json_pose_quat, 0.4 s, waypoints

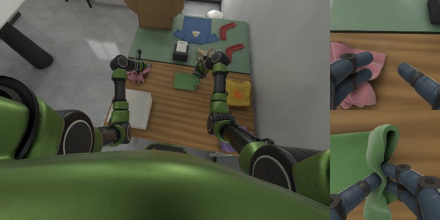R 669 -148 109, 24 -6 -97, -2 -100 6, 0, tips 0 -12 145, 12 3 147, -12 4 147. L 655 233 182, 72 0 -69, -7 -100 -7, 30, tips 0 24 146, 12 -23 147, -12 -23 147. Base. Camera 89 9 871, 35 5 -93, 15 -99 0
{"right": {"position": [0.669, -0.148, 0.109], "rotation": [0.030, 0.992, -0.006, 0.121], "gripper": 0.000, "thumb": [0.000, -0.012, 0.145], "index": [0.012, 0.003, 0.147], "middle": [-0.012, 0.004, 0.147]}, "left": {"position": [0.655, 0.233, 0.182], "rotation": [0.018, -0.919, 0.045, -0.390], "gripper": 0.030, "thumb": [0.000, 0.024, 0.146], "index": [0.012, -0.023, 0.147], "middle": [-0.012, -0.023, 0.147]}, "base": [0.000, 0.000, 0.000]}

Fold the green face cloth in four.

{"right": {"position": [0.669, -0.122, 0.116], "rotation": [0.093, 0.986, -0.003, 0.142], "thumb": [0.000, 0.019, 0.126], "index": [0.012, -0.022, 0.131], "middle": [-0.012, -0.021, 0.132]}}
